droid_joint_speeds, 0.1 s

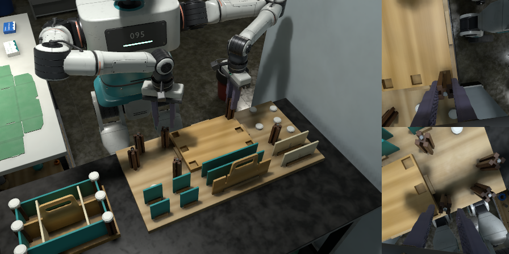R joints 109 7 -103 109 -75 74 -55, 323 32 144, 0 0 -100, -46 -89 0, 44. L joints 123 86 -126 142 -91 86 -30, 278 316 115, 0 0 -100, -100 -9 0, 25. Torso joints 299. Base. Camera 1124 -184 986, -64 25 -72, 34 94 2

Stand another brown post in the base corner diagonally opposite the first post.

[0.00, 0.00, 0.00, 0.00, 0.00, 0.00, 0.00, 0.66, -0.03, 0.00, -0.02, 0.00, -0.04, -0.03, 0.00, 1.00, 0.000, 0.000, 0.000, 0.00]
